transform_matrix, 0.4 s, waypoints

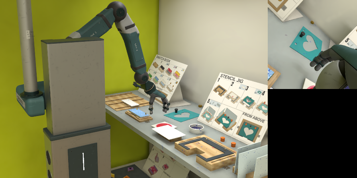R 48 -520 68, 0 0 -100, -5 -100 0, 68, tips 15 5 125, 21 88 126, 4 88 126. Base. Camera -1393 456 683, 84 -48 -27, -50 -87 0
matrix: 0.999 -0.052 0.003 0.048 -0.052 -0.999 0.000 -0.520 0.003 -0.001 -1.000 0.068; gripper: 0.068; thumb: 0.015 0.005 0.125; index: 0.021 0.088 0.126; middle: 0.004 0.088 0.126
base: 0.000 0.000 0.000

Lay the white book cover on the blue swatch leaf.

matrix: 0.999 -0.052 0.002 0.049 -0.052 -0.999 0.000 -0.520 0.002 -0.001 -1.000 0.067; index: 0.021 0.089 0.126; middle: 0.004 0.089 0.125
base: 0.062 0.000 0.000
